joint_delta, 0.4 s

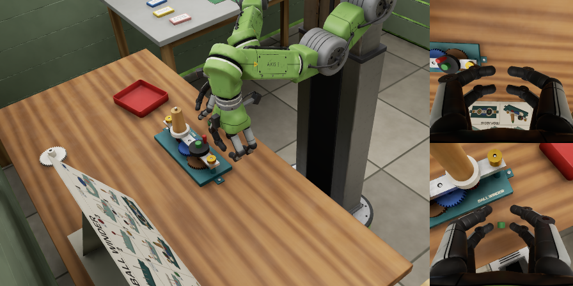R joints -46 -46 50 93 118 102 -53, 367 -81 903, 50 -21 -84, -38 -92 0, 30, tips 18 -23 147, 18 23 146, -18 23 147, -18 -23 146. L joints 1 -23 71 66 64 -153 -26, 457 203 999, 0 0 -100, -1 100 0, 18, tips 18 17 131, 18 -17 130, -18 -17 130, -18 17 130. Torso joints 810. Base. Camera 907 908 1780, -37 -65 -67, -82 57 -10

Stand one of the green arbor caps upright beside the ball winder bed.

R650537565443632606287501t500501499i500500501m500500499r500499501 L500500500500500500500499t500500500i500500500m500500500r500500500 B500500500
